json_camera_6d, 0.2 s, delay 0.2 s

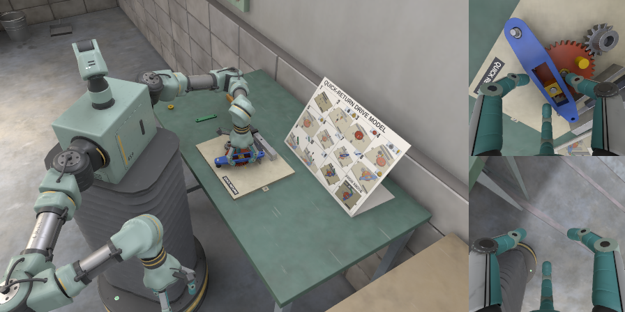R -152 374 939, 25 84 49, -83 44 -34, 75, tips 0 -46 147, 39 23 146, -39 22 146. L 26 7 1450, 0 71 71, -21 -69 69, 66, tips 0 43 147, 35 -20 146, -35 -20 146. Base. Camera 1057, -1 -72 -70
{"right": {"position": [-0.152, 0.374, 0.939], "rotation": [0.504, 0.320, -0.802, -0.828, 0.443, -0.343], "gripper": 0.075, "thumb": [0.000, -0.046, 0.147], "index": [0.039, 0.023, 0.146], "middle": [-0.039, 0.022, 0.146]}, "left": {"position": [0.026, 0.007, 1.450], "rotation": [-0.978, 0.145, -0.148, -0.207, -0.694, 0.689], "gripper": 0.066, "thumb": [0.000, 0.043, 0.147], "index": [0.035, -0.020, 0.146], "middle": [-0.035, -0.020, 0.146]}, "base": [0.000, 0.000, 0.000]}

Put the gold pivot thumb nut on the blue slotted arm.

{"right": {"position": [-0.152, 0.374, 0.939], "rotation": [0.504, 0.320, -0.802, -0.828, 0.443, -0.344], "gripper": 0.075, "thumb": [0.000, -0.046, 0.147], "index": [0.040, 0.023, 0.146], "middle": [-0.039, 0.023, 0.146]}, "left": {"position": [0.026, -0.009, 1.435], "rotation": [-0.978, 0.145, -0.148, -0.207, -0.694, 0.689], "gripper": 0.068, "thumb": [0.000, 0.042, 0.147], "index": [0.036, -0.021, 0.146], "middle": [-0.036, -0.021, 0.146]}, "base": [0.000, 0.000, -0.001]}
